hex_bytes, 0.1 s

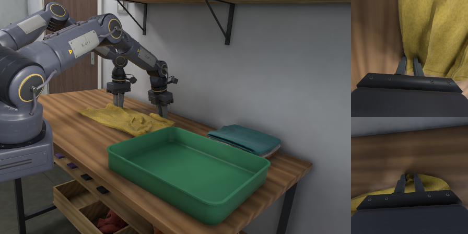R -25 376 1186, 17 97 18, 72 0 -69, 22. L -245 378 1290, 0 100 0, -61 0 -79, 19. Base. Camera 392, 3 30 95, 100 -8 0

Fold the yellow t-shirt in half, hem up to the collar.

80080D8007F880A7FDD538008077FF7F88087FFDD1800800800
